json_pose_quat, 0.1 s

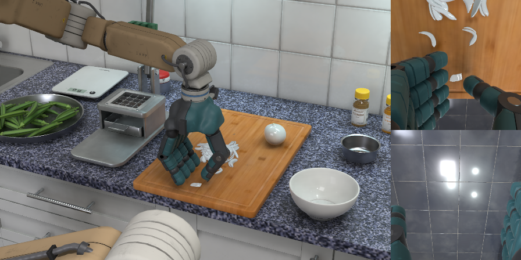R 662 -241 1107, 0 0 -100, 0 100 0, 156, tips 0 -96 181, 43 93 184, 14 93 184, -14 93 184, -43 93 184. L 340 529 971, 0 0 -100, 100 2 0, 22, tips 0 26 180, 43 -23 184, 14 -23 184, -14 -23 184, -43 -23 184. Camera 881 -605 1719, -38 80 -46, 91 42 -2
{"right": {"position": [0.662, -0.241, 1.107], "rotation": [0.001, 0.000, -1.000, 0.001], "gripper": 0.156, "thumb": [0.000, -0.096, 0.181], "index": [0.043, 0.093, 0.184], "middle": [0.014, 0.093, 0.184], "ring": [-0.014, 0.093, 0.184], "little": [-0.043, 0.093, 0.184]}, "left": {"position": [0.340, 0.529, 0.971], "rotation": [0.001, -0.699, -0.715, -0.001], "gripper": 0.022, "thumb": [0.000, 0.026, 0.180], "index": [0.043, -0.023, 0.184], "middle": [0.014, -0.023, 0.184], "ring": [-0.014, -0.023, 0.184], "little": [-0.043, -0.023, 0.184]}}

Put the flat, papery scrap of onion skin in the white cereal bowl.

{"right": {"rotation": [0.000, 0.001, -1.000, 0.001]}, "left": {"rotation": [0.001, -0.700, -0.714, -0.001], "gripper": 0.021, "thumb": [0.000, 0.023, 0.181], "index": [0.043, -0.020, 0.184], "middle": [0.014, -0.020, 0.184], "ring": [-0.014, -0.020, 0.184], "little": [-0.043, -0.020, 0.184]}}
